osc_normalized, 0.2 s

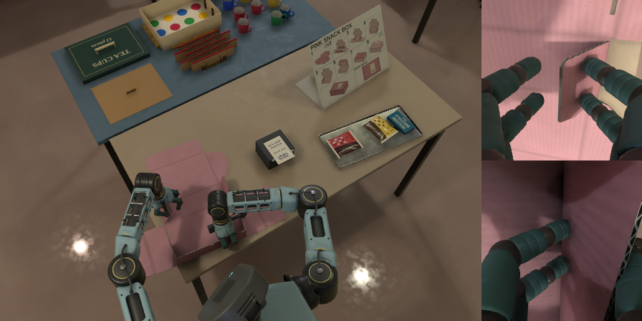R 402 -97 782, -23 2 -97, -97 4 23, 0, tips 19 1 128, 19 14 130, -19 13 130, -19 0 127. L 607 36 820, 0 -17 -99, 4 98 -17, 34, tips 19 25 131, 19 -25 131, -19 -25 131, -19 25 131. Base. Camera -121 79 2224, 47 -22 -85, -46 -89 -2

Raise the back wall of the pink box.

[0.000, 0.002, 0.000, 0.000, 0.000, 0.000, 1.00, 0.000, 0.000, 0.000, 0.000, 0.000, 0.000, 0.000, 0.000, 0.000, 0.000, 0.000, 0.000, -0.003, 0.171, 0.032, 0.000, 0.000, 0.000, 0.39, 0.000, 0.000, 0.000, 0.000, 0.000, 0.000, 0.000, 0.000, 0.000, 0.000, 0.000, 0.000, 0.000, 0.000, 0.000]
